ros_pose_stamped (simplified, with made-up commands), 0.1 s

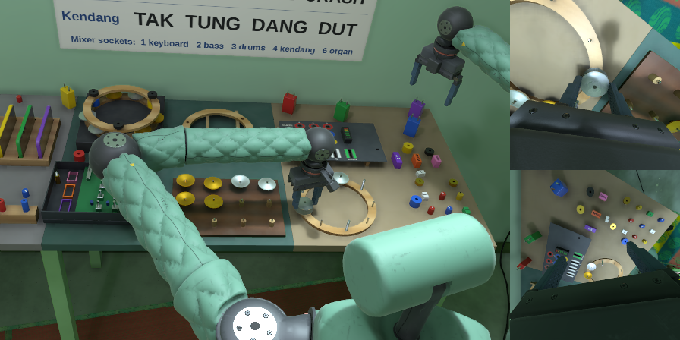R 922 -172 281, 0 0 -100, -68 -73 0, 110. L 663 135 35, 0 0 -100, -44 90 0, 48. Base. Camera -487 271 1166, 74 1 -67, 10 -99 10
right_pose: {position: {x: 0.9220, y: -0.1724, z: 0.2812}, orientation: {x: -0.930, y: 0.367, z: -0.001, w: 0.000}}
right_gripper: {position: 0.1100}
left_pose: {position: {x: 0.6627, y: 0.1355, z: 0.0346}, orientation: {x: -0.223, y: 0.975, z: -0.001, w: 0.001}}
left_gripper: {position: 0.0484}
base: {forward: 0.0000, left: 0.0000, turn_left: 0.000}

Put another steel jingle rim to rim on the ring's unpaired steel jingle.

right_pose: {position: {x: 0.9221, y: -0.1727, z: 0.2811}, orientation: {x: -0.930, y: 0.367, z: -0.001, w: 0.000}}
left_pose: {position: {x: 0.6628, y: 0.1354, z: 0.0342}, orientation: {x: -0.223, y: 0.975, z: -0.001, w: 0.001}}
left_gripper: {position: 0.0425}
base: {forward: 0.0000, left: -0.0001, turn_left: 0.000}
